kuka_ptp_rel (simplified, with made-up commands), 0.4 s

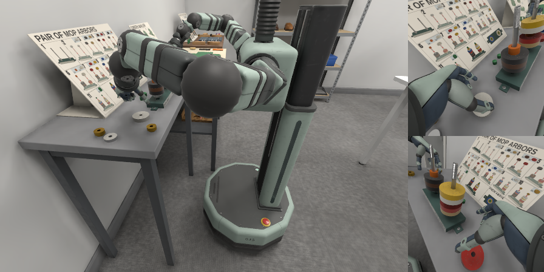R joints 133 64 64 120 43 -19 -35, 444 -143 904, -20 46 -87, 91 42 1, 57, tips 13 -8 104, 13 85 105, 6 37 62, -8 34 55. L joints 125 66 69 114 46 -21 -43, 468 176 886, -20 -45 -87, -91 41 0, 42, tips 13 -1 104, 13 -75 105, 5 -36 61, -8 -34 55. Torso joints 544. Base. Camera 177 740 1150, 9 -81 -57, -99 -11 0

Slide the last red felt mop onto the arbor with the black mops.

R: PTP_REL {A1 -1.87, A2 7.12, A3 -4.14, A4 0.19, A5 -0.09, A6 -0.16, A7 -9.44}
R: GRIP(56.5)
L: PTP_REL {A1 -4.26, A2 2.43, A3 0.20, A4 -0.47, A5 -0.98, A6 1.13, A7 -4.37}
L: GRIP(57.8)
L: SET_thumb({thumb_x -0.1, thumb_y 5.9, thumb_z -0.9})
L: SET_index({index_x 0.1, index_y -7.6, index_z 0.1})
